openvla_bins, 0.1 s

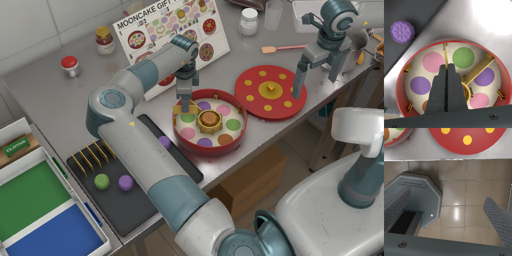R 365 -126 1233, 0 60 80, 87 -39 29, 128. L -22 -67 1378, 1 60 80, 0 -80 60, 1. Camera 1159, 0 -60 -80

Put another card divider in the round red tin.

128 128 128 128 128 128 255 128 128 128 128 128 128 1
